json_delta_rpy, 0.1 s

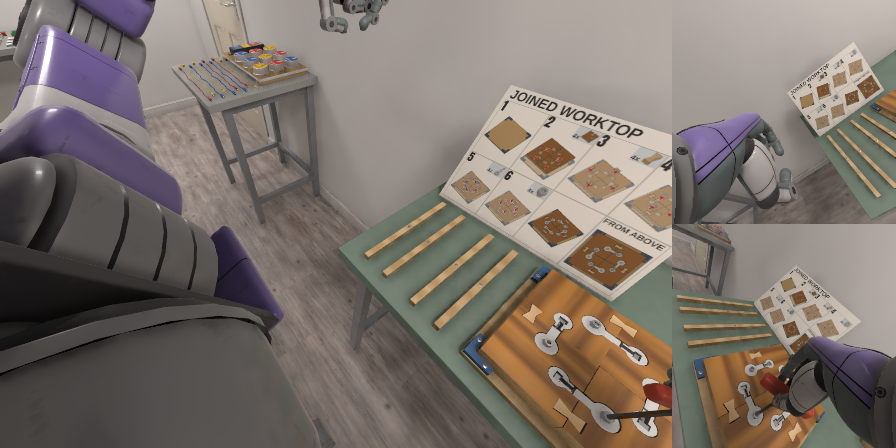R 441 -141 172, 2 4 -100, 82 57 3, 13, tips 15 32 124, 22 61 125, 4 60 125, -13 58 122. L 396 401 408, 0 0 -100, -100 0 0, 12, tips 18 -28 106, 18 -66 108, 6 -43 74, -10 -40 65. Base. Head 53 49. Camera 114 62 505, 39 52 -76, 80 -60 0

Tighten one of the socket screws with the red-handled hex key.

{"right": {"position": {"x": 0.5, "y": 0.4, "z": 1.1}, "rotation": {"roll": 0.0, "pitch": 0.0, "yaw": -3.8}, "grip": 0.00}, "left": {"grip": 0.13}}
